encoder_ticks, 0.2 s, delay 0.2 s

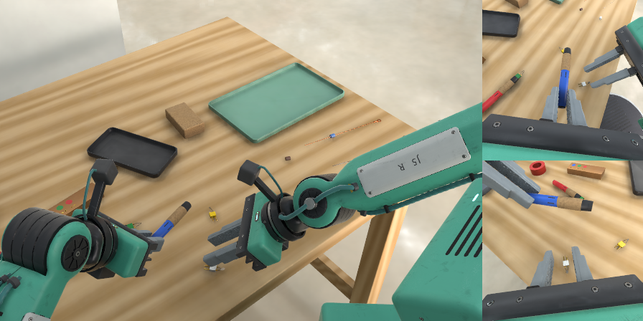R joints 156 -12 -112 111 21 2 -46, 300 306 56, 8 75 -65, 99 -10 1, 30. L joints 85 130 -44 140 135 -70 169, 274 399 105, 60 -36 -71, -51 -86 0, 13. Torso joints 304. Camera -198 248 706, 73 2 -68, 3 -100 0
3822,1909,771,3316,2290,2066,1525,30,3020,3527,1552,3641,3589,1254,3969,13,304

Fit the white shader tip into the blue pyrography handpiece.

3804,1903,771,3324,2284,2041,1518,30,2756,3509,1717,3608,3595,1405,4008,0,305
